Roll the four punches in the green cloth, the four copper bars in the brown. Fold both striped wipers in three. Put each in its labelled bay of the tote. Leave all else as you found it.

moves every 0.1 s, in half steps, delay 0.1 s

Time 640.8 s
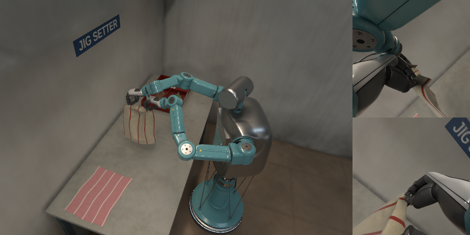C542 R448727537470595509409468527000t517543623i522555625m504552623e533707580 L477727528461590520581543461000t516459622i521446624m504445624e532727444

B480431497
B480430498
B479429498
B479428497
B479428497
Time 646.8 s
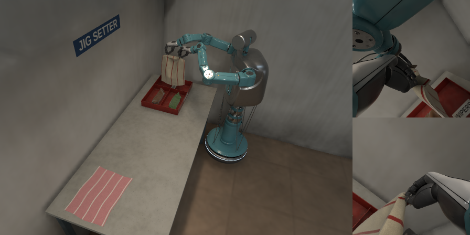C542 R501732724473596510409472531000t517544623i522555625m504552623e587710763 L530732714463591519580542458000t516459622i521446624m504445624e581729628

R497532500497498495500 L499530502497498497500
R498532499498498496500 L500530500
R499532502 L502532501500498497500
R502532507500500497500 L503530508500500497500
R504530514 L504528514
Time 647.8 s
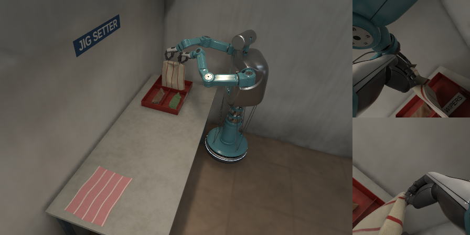C542 R502748729478597507407477530000t517544623i522555625m504552623e588718768 L531748718466593517583538458000t516459622i521446624m504445624e582737632

R506524521 L507524519e499492510
R506526521 L507524519498500499500e499484507
R506524521500500497500 L506524521e499480510
R507524522 L507522522500500497500e499480510
R507526522498500496500 L507524519e498480511
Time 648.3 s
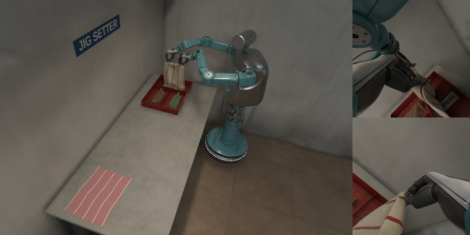C542 R503753734480598506407479530000t517544623i522555625m504552623e590720773 L533754723468594516583535458000t516459622i521446624m504445624e582734635

R507524522 L506524521500500497500e499480513
R506522521 L507524522e501480517
R507522522500500497500 L509522523498500499500e504482517
R507522522 L507522522498500499500e504492520
R507522522498500496500 L507522522
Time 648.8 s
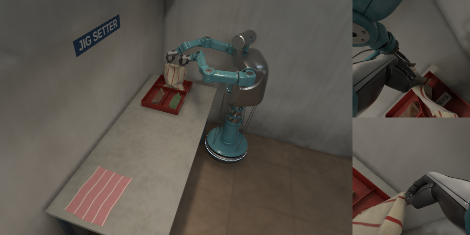C542 R505760740483598506406482530000t517544623i522555625m504552623e592723778 L535760729470594515584534458000t516459622i521446624m504445624e582730639

R506522524 L507522522498500496500
R506520524 L507520525
R507522525500500497500 L507520525
R509522523 L509522523498500499500
R507520525498500496500 L507520522
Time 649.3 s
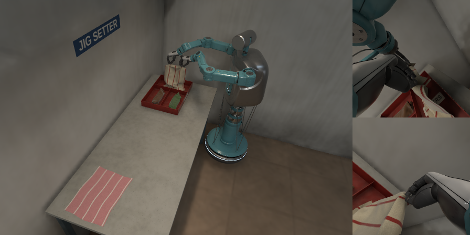C542 R507766746486599505406485530000t517544623i522555625m504552623e594726783 L537766735472595514585531457000t516459622i521446624m504445624e584731645

R507520525 L507520525500500497500
R507518525 L507518525
R506514518500500497500 L506514518
R502508513 L504508511
L502504504498500499500
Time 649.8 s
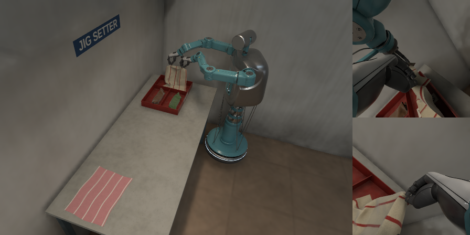C542 R509771752488599504405487530000t517544623i522555625m504552623e597728787 L539771741473595514585530457000t516459622i521446624m504445624e586734651

hold
hold
L500500500
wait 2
R502502504 L502502504500502500500
R503504508 L502504507
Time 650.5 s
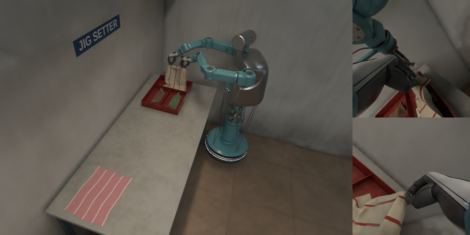C542 R509771753489599504405488530000t517544623i522555625m504552623e597728787 L539771742474596513586529457000t516459622i521446624m504445624e587734652

R505510515 L504508514500504500500
R507512519498500499500 L506512521500504500500
R507514522 L507514522500506500500
R507514522e509498514 L509512523500506500500
R509514523 L507512522498506499500
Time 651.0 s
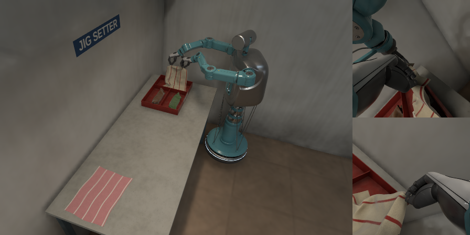C542 R511774757489599503405489530000t517544623i522555625m504552623e599729790 L540774746475596514584529454000t516459622i521446624m504445624e588735656

R507512522 L507514522498504499500
R506512518498500499500 L506510518500504500500
R504506511 L504506511
R502502504
hold
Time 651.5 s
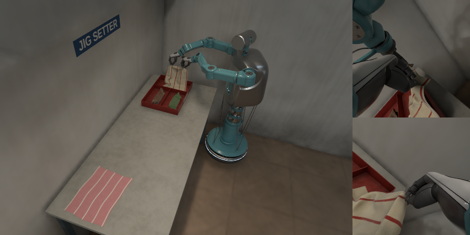C542 R512776761490599503405489530000t517544623i522555625m504552623e602730793 L542776751476596514582528451000t516459622i521446624m504445624e591736660

L500500500
hold
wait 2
R498496499 L500496500
R498490499 L498490499
R498480496502500501500 L498482496e495484493
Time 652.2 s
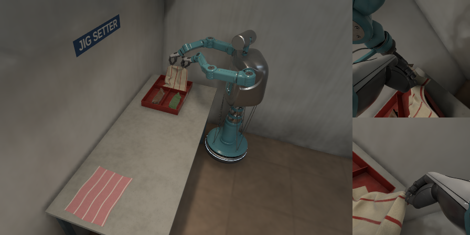C542 R512776761490599503405489530000t517544623i522555625m504552623e602730793 L542776751476596514582528451000t516459622i521446624m504445624e591736660

R498474493 L498476493502500501500
R498472493502500501500 L498472493
R498472493502502501500 L498470493502500501500
R497470495 L500470494502500501500
R497470495500500503500 L498472493502500501500
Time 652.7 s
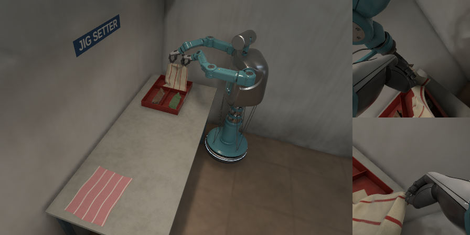C542 R512769760488599504406488531000t517544623i522555625m504552623e601727792 L541769749475596515582530451000t516459622i521446624m504445624e589733658

R498478496 L498478496
R500486497502500501500 L498486499
hold
hold
hold
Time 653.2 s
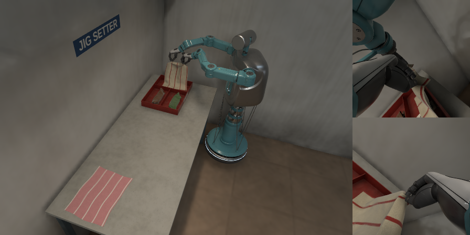C542 R511765759487599505406486531000t517544623i522555625m504552623e601725792 L541765748474595516582530451000t516459622i521446624m504445624e588730657

hold
hold
hold
hold
hold
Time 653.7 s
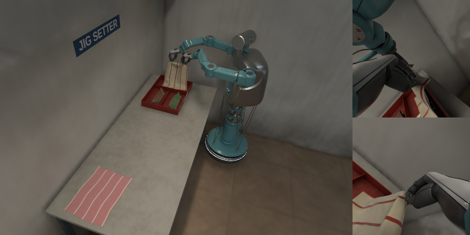C542 R511765759487599505406486530000t517544623i522555625m504552623e601725792 L541765748474595516582530451000t516459622i521446624m504445624e588730657

R498502499 L498502496
R498506493 L497506492
R495512485 L496512483500498500500
R494518479498500499500 L494518479
R491520477 L493520475500498500500
R491520477 L494520476498498499500
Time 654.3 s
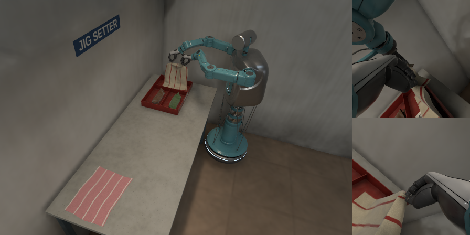C542 R511767757487599505406487531000t517544623i522555625m504552623e599726790 L540767746474595515582530452000t516459622i521446624m504445624e587732654

R493520478 L491520477
R493520478500498497500 L493520478500498497500
R491520477 L491522477500496497500e494504482
R493522475498500499500 L493522478498496499500
R494522476498500499500 L493520478497496497500
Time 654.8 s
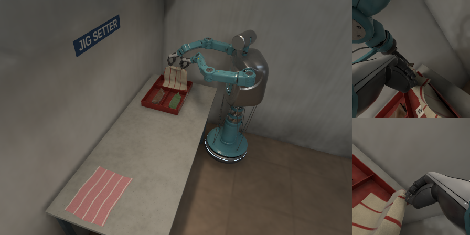C542 R508773750489599504405489530000t517544623i522555625m504552623e596729785 L538773739475596514584529454000t516459622i521446624m504445624e585735649

R493522478500500497500 L493522478
R490520478500500497500 L491522477500498497500
R491522477 L493522478500498497500
R493524478498500499500 L494522479
R493524481e490504481 L493524478497498497500
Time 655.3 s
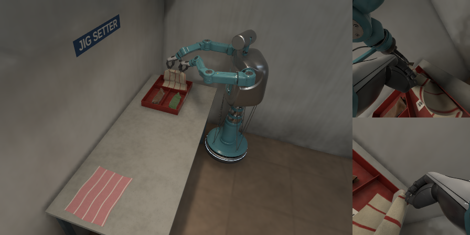C542 R506778744491600503405491530000t517544623i522555625m504552623e593731780 L536779734477596513585526455000t516459622i521446624m504445624e584737644

R493522481500500497500 L493524478
R493522481 L493524481
R494524479498500499500 L493524481500500497500
R493524481498500499500 L494524482
R493526481 L494524482498498499500
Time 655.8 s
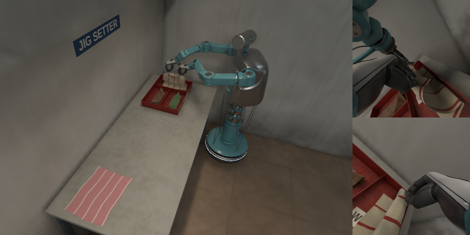C542 R505785739493600502405493530000t517544623i522555625m504552623e590733775 L534785728478597511586524456000t516459622i521446624m504445624e584740640

R494526482500500497500 L494524482498498499500
R496518486 L495520485
R497510492 L497512492
R498506496 L498506496
hold
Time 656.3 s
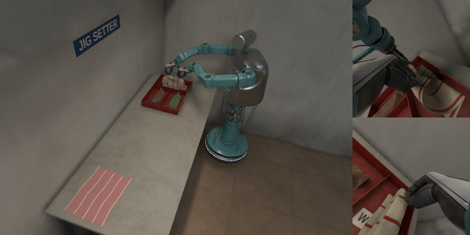C542 R503790735495600502405494530000t517544623i522555625m504552623e589736770 L533790724479597511587523456000t516459622i521446624m504445624e584743637

hold
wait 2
R500492500 L500492500
R500484500 L500484500
R501468498500500503500 L501468498502500501500e494478495
R500456497500500506500 L500456497502500504500
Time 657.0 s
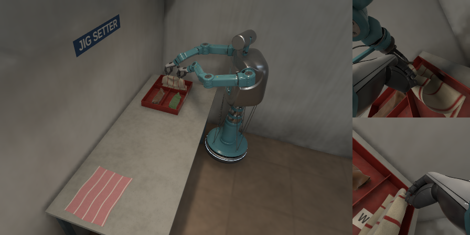C542 R503789735495600502405494530000t517544623i522555625m504552623e589735770 L533789724479597511587523456000t516459622i521446624m504445624e584743637

R498448496 L500448497502500504500
R500448494502500504500 L500448494502500504500
R498448493502500504500 L498448493502500504500
R499448492502500504500e497472500 L498450493502500504500
R498450490502500504500e497470497 L498450493502500504500
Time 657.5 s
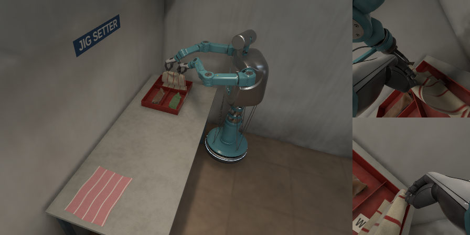C542 R503776734490599503405490530000t517544623i522555625m504552623e589730771 L533776723476596512586527457000t516459622i521446624m504445624e582736634

R498450490502500504500 L498450490502500504500
R496450489502500504500 L496448489502500504500e496470483
R498450487502500504500 L498450487502500504500e496470483
R496452483500500506500 L496450486502500504500e497474482
R494452482500500506500 L494452482502500504500e497478482
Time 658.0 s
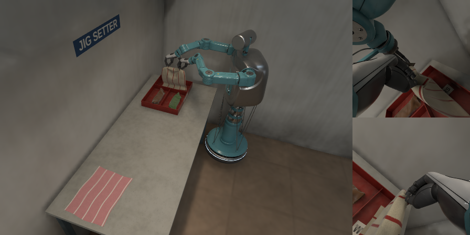C542 R502763731487599504406486530000t517544623i522555625m504552623e588724770 L532763720472595514585531457000t516459622i521446624m504445624e581730631

R493452481502502504500 L493454478e498478477
R494454476502500504500 L494454476503500503500e498478477
R492456472503500505500 L491456474503500503500
R492458472503500505500 L491458474502500504500
R491458471502500504500 L491460471
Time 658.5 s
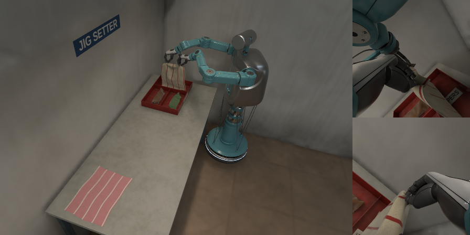C542 R501751725482598506406481530000t517544623i522555625m504552623e587718765 L530751715469594516584535458000t516459622i521446624m504445624e580724625

R491462471502500504500 L491462471500500503500
R493470478 L493470478
R496482486500500503500 L496482486502500501500
R497492495 L498492493
hold
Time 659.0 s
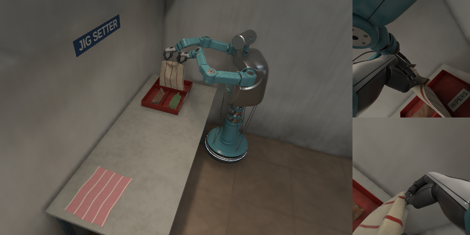C542 R499743719479598507407478530000t517544623i522555625m504552623e585714758 L529743709467593516583537458000t516459622i521446624m504445624e581721620

hold
hold
hold
hold
hold
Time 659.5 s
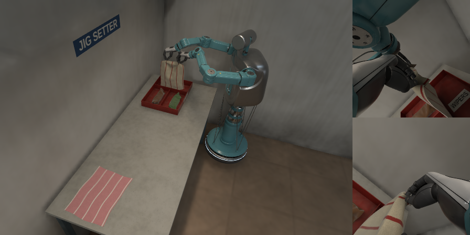C542 R498742719479597507407478530000t517544623i522555625m504552623e585714758 L528742708467593517583537458000t516459622i521446624m504445624e581721619

hold
hold
hold
hold
hold
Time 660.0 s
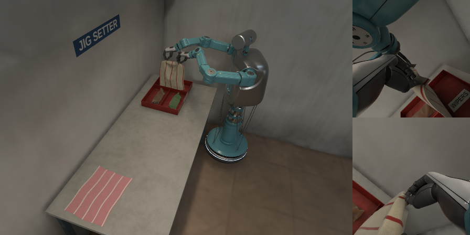C542 R498742719479597507407478530000t517544623i522555625m504552623e585714758 L528742708467593517583537458000t516459622i521446624m504445624e581721619

hold
hold
hold
hold
hold
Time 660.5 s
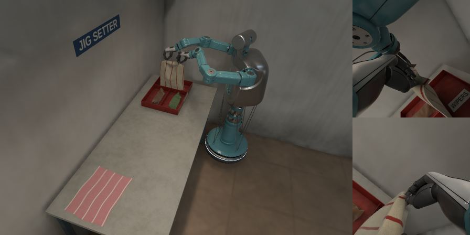C542 R498742719479597507407478530000t517544623i522555625m504552623e585714758 L528742708467593517583537458000t516459622i521446624m504445624e581721619

hold
hold
hold
R502502504 L500504503
R503504508 L500508506
R505510515 L504514511
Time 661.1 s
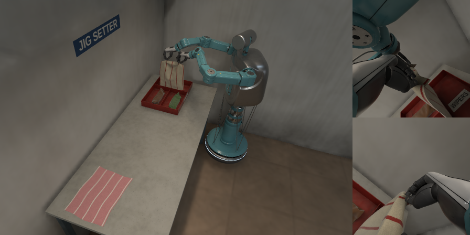C542 R499742719479597507407478530000t517544623i522555625m504552623e585714758 L528742709467593517583537458000t516459622i521446624m504445624e581721620

R507514522498500499500 L507520517498500499500
R509516526500500497500 L507522519
R509516526 L506520521
R507516525500500497500 L506520524
R507516525 L507518525498500499500
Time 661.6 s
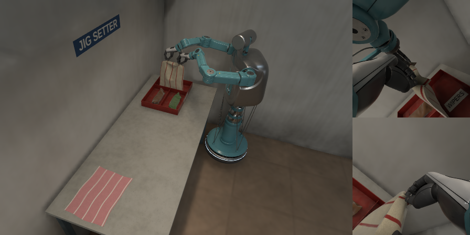C542 R500746725480598507407479530000t517544623i522555625m504552623e587716764 L530747713468593516583536458000t516459622i521446624m504445624e580723623

R509516526 L507518525e500500521
R509518526e509504529 L507516525
R507518525500500497500 L509516526500500497500
R507514525 L509514526
R509516523 L509516526
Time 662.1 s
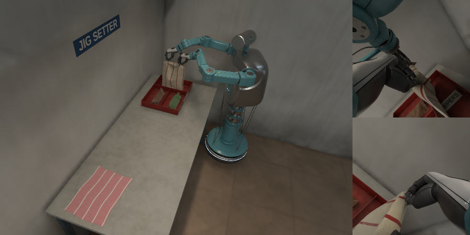C542 R502750731481598506407480530000t517544623i522555625m504552623e589718771 L531751719468594515583535458000t516459622i521446624m504445624e581724629

R508516528498500499500 L507516525
R507518525498500496500 L509516526498502499500e504492522
R506516527 L509516526e504480522
R507516525500500497500 L509514526e504486522
R509518526 L509516523500502500500
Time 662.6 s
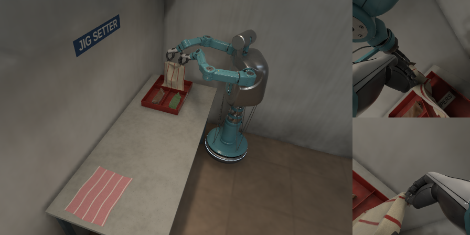C542 R505754738483598505406482530000t517544623i522555625m504552623e591720776 L534756726470594515584533457000t516459622i521446624m504445624e581724636

R509516526500500497500 L507516525
R509516526 L507516525498502499500
R507516525498500499500 L509516526
R507518525498500499500 L507518525500502497500
R507518525 L507520525
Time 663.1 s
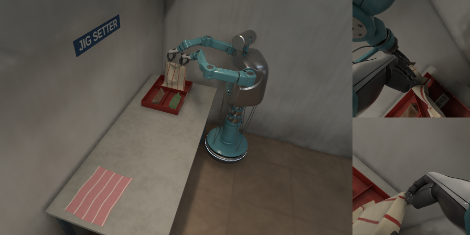C542 R507759745485599505406484530000t517544623i522555625m504552623e594722782 L536760733471595515583533456000t516459622i521446624m504445624e583725642

R507518525500500497500 L509518523500504500500
R507518525 L509518523500504500500
R507516522 L507518522
R506514518 L506514518498502499500
R504510511 L504508511
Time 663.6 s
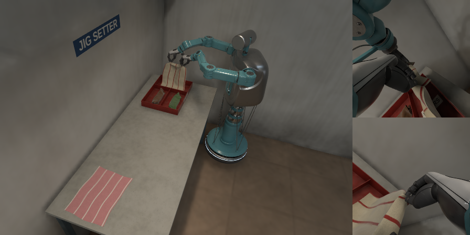C542 R509763751486599505406485530000t517544623i522555625m504552623e597725787 L538765739472595515583531454000t516459622i521446624m504445624e584728647

R502504504 L502502504500502500500
hold
L500500500
hold
hold
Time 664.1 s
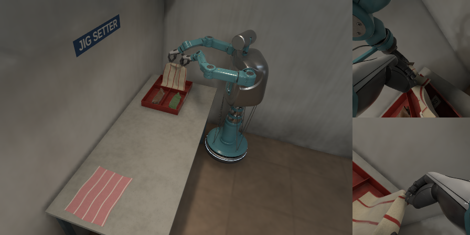C542 R509764752486599505406486530000t517544623i522555625m504552623e598725788 L538766740473595515582531452000t516459622i521446624m504445624e585728649

hold
R500500500
hold
hold
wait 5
R502502504 L500502503
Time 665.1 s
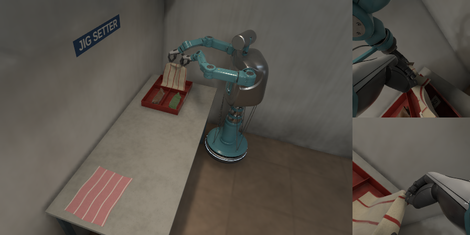C542 R509764753486599505406486530000t517544623i522555625m504552623e598725788 L539766741473595515582531452000t516459622i521446624m504445624e585728649

R503506508498500499500 L502504507
R504512517 L505510515
R506516521 L507516522500502497500
R506522521498500499500 L507522522
R506526518500502497500 L506526518
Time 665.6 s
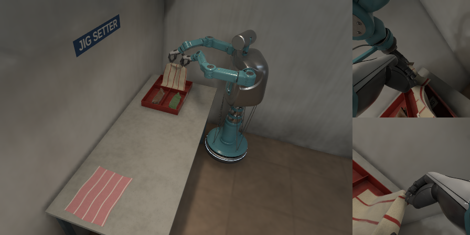C542 R510767756487599504406486530000t517544623i522555625m504552623e599726790 L540769744474595515582530452000t516459622i521446624m504445624e586729652

R502528510500502497500 L504528511498500499500e508508512
R500528500500500497500 L500530500e503506505
R497528492 L497528492500498497500
R495528485500500497500 L495526485500498497500
R493526481 L493526481500498497500
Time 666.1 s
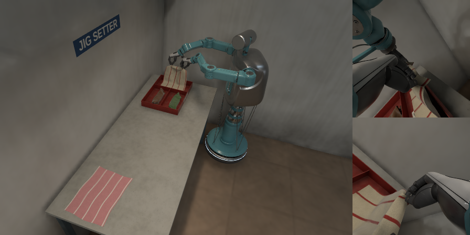C542 R511774757489599503405489531000t517544623i522555625m504552623e600729790 L540776745476596515583528452000t516459622i521446624m504445624e587732654

R493524478498500499500 L493524478498498499500
R493522478497500497500e486502483 L493522478497496497500
R493520478 L493522478
R491518477500500497500 L493522478500498497500
R491520477 L491520477500498497500
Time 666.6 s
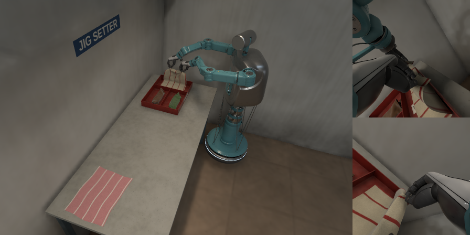C542 R509780752491600502405491531000t517544623i522555625m504552623e596731786 L538782740477596513585526454000t516459622i521446624m504445624e586735650

R493522475500500497500 L491520477498496496500
R493522478 L493522478e500524484
R493522478498500499500 L494522479498498499500e502528483
R493522478498500499500 L493522478498498499500
R493524478500500497500 L493522478
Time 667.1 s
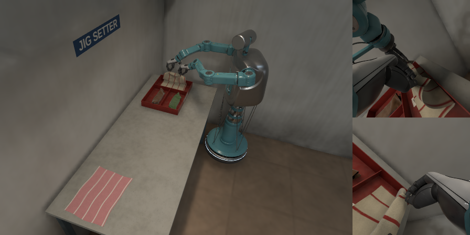C542 R507786745494600502405494531000t517544623i522555625m504552623e593733780 L536788733479597511586524455000t516459622i521446624m504445624e586740646

R491524479 L493524478500498497500
R493524481498500499500 L494524479
R494524479498500499500 L494524482498500499500
R493524481500500497500 L493526481497500497500
R493524481 L493524481
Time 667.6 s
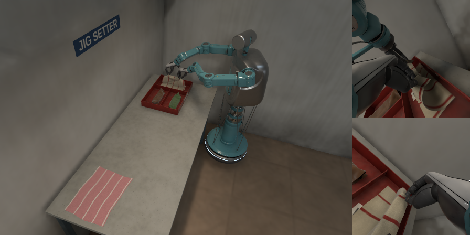C542 R505792739496600501405496531000t517544623i522555625m504552623e591736774 L534794728480598510587522456000t516459622i521446624m504445624e585744642

R495518485 L495518485
R497510492 L497510492
R500504497 L498506496
R500502500498500499500
hold
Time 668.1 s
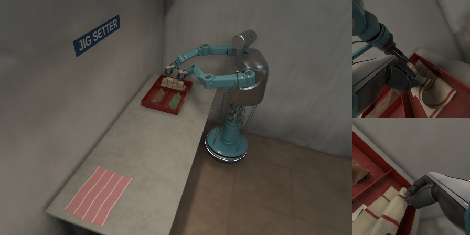C542 R504796737497600501405496531000t517544623i522555625m504552623e590738770 L533797725481598510587521456000t516459622i521446624m504445624e585746640

hold
hold
R498502496 L500500497
R498502493 L498502493
R496506486 L496506486
R494508482502500501500 L494508482
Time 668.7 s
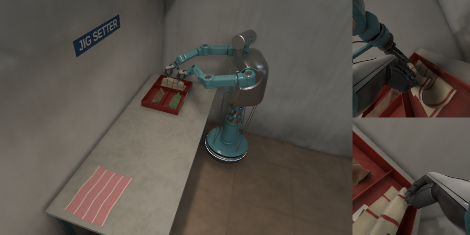C542 R504796736497600501405497531000t517544623i522555625m504552623e589739770 L533797724481598510587521456000t516459622i521446624m504445624e585746639

R493512478 L494512479
R493512478 L493514478
R494514479 L493514481
R494518482 L494516482498500499500e498500487
R495522488 L498520487
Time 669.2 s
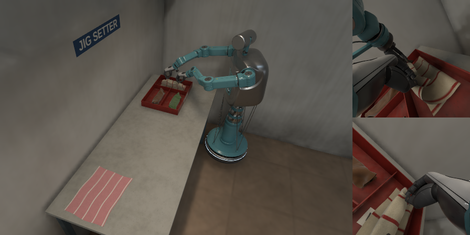C542 R502799731497600501405497531000t517544623i522555625m504552623e588740764 L532801719481598510587521456000t516459622i521446624m504445624e585748634

R498524493 L498522493
R500524497 L500524497
R500526500 L500522500
R500526503 L502522504
R502526504500498500500 L500522506
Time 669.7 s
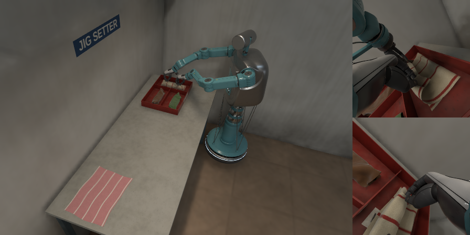C542 R502805729497600501405496531000t517544623i522555625m504552623e588744761 L531806717482598509587520456000t516459622i521446624m504445624e585750634

R502522510 L502520510e511524512
R505520515e502502510 L505518512e512526513
R507516519 L507516517
R506512521 L507512522
R507510522 L507510522
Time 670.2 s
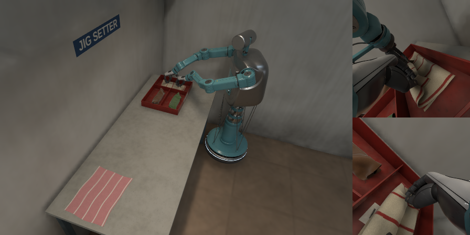C542 R503811732497600501405496530000t517544623i522555625m504552623e588745762 L532811720482598509587520456000t516459622i521446624m504445624e588754637

R507508522 L507508522
R507506517 L506504518
R504504511 L504502511
hold
hold
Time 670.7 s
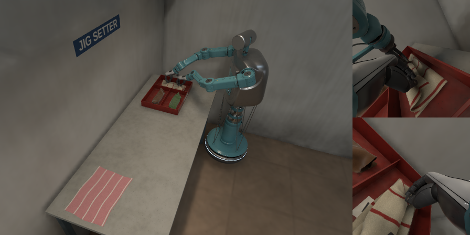C542 R504813737497600501405496530000t517544623i522555625m504552623e590746766 L534813725482598509587520456000t516459622i521446624m504445624e590755643

L500500500
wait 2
R500500503 L500500503
R500500506 L500500506
R499502510 L501502508
R499504513500502500500 L501502511
R501506514500502497500 L499504513501500498500
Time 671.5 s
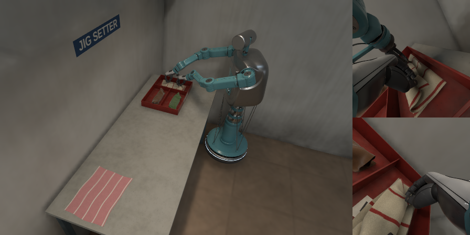C542 R504813738497600501405496530000t517544623i522555625m504552623e590746767 L534813726482598509587520456000t516459622i521446624m504445624e590756644

R501506514 L499506513
R499506513 L502506513
R499508513498500499500 L501506511498500499500
R499510513 L499510510
R501510511500500497500 L499510510500500497500
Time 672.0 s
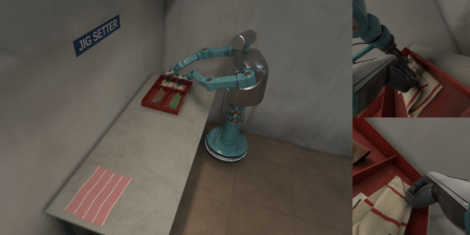C542 R504814741498600501405498531000t517544623i522555625m504552623e591747768 L534814729483598509588519456000t516459622i521446624m504445624e592756648

R500508506500500497500 L501508508
R500506503 L500504506498500499500
hold
hold
hold
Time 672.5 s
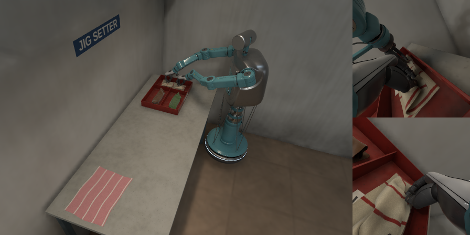C542 R504816743500600500405500531000t517544623i522555625m504552623e591748768 L534816731484598508588518456000t516459622i521446624m504445624e593756651

hold
L500502500
R500504503 L500506503498500496500
L499508504
R500504503 L500506506498500496500
L500506506497500497500
R502502501 L500504503
